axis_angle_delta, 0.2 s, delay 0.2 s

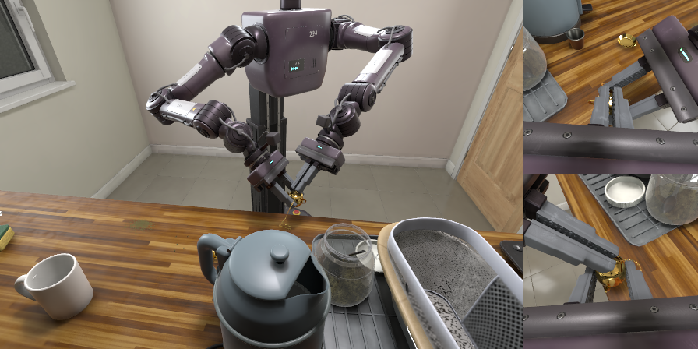R 504 -325 69, 68 36 -64, 46 -89 -1, 35. L 507 -318 103, 13 -80 -59, -99 -17 0, 4. Camera 922 -678 495, -71 44 -54, 54 84 -3

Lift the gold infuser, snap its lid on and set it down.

right position: 0.1 0.3 1.4; rotation: 0.20 -0.94 0.29 2.1; gripper: 0.0
left position: 0.1 0.2 -0.7; rotation: 0.98 0.06 0.20 1.9; gripper: 0.0
